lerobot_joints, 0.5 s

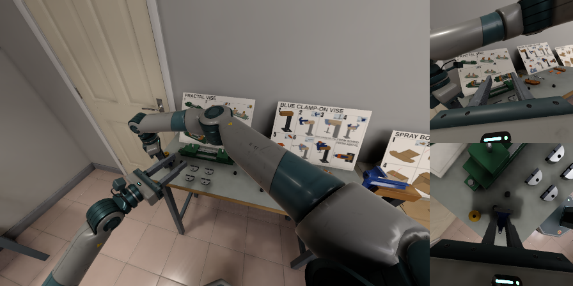R joints 88 -8 -106 49 93 -85 145, 702 67 916, 1 -18 -98, -100 -4 0, 22. L joints 17 29 -32 133 -138 35 0, 545 -3 1076, 58 -82 0, -82 -58 1, 55. Torso joints 749. Base. Camera 138 -23 1484, 73 -23 -64, -30 -96 0
{"right_j1.pos": 88.5, "right_j2.pos": -8.3, "right_j3.pos": -106.0, "right_j4.pos": 49.5, "right_j5.pos": 93.2, "right_j6.pos": -85.4, "right_j7.pos": 145.4, "right_grip.pos": 17, "left_j1.pos": 16.8, "left_j2.pos": 28.7, "left_j3.pos": -32.0, "left_j4.pos": 133.2, "left_j5.pos": -138.1, "left_j6.pos": 35.0, "left_j7.pos": -0.2, "left_grip.pos": 43, "t1.pos": 748.8, "forward.pos": 0.0, "left.pos": 0.0, "turn_left.pos": 0.0}

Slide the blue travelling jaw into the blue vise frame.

{"right_j1.pos": 94.0, "right_j2.pos": -8.7, "right_j3.pos": -102.0, "right_j4.pos": 49.8, "right_j5.pos": 95.3, "right_j6.pos": -91.4, "right_j7.pos": 145.3, "right_grip.pos": 0, "left_j1.pos": 16.7, "left_j2.pos": 28.7, "left_j3.pos": -31.9, "left_j4.pos": 133.2, "left_j5.pos": -138.1, "left_j6.pos": 35.1, "left_j7.pos": -0.2, "left_grip.pos": 43, "t1.pos": 748.9, "forward.pos": 0.0, "left.pos": 0.0, "turn_left.pos": 0.0}
